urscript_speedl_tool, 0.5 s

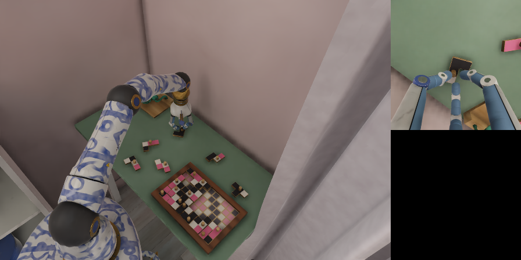R -35 978 839, 0 100 0, -90 0 43, 19, tips 0 -17 147, 15 9 147, -15 9 147. Base. Camera 1784, 2 77 64, 100 -3 0

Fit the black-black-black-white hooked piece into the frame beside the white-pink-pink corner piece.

speedl(in_tool([-0.007, -0.010, 0.019, 0.00, 0.00, 0.00]), a=5)
rq_move(221)
set_thumb([0.000, 0.000, 0.000])
set_index([0.000, 0.000, 0.000])
set_middle([0.000, 0.000, 0.000])
set_base([0.000, 0.000, 0.000])
